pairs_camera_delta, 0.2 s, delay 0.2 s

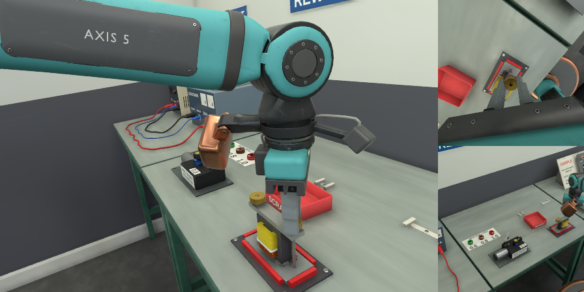R 108 108 412, 12 93 34, -34 36 -87, 24. Camera 357, -12 -93 -34

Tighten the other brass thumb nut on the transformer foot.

position x=+0 y=+0 z=+0 rotation rx=+7.1 ry=+53.6 rz=+19.8 grip=-24
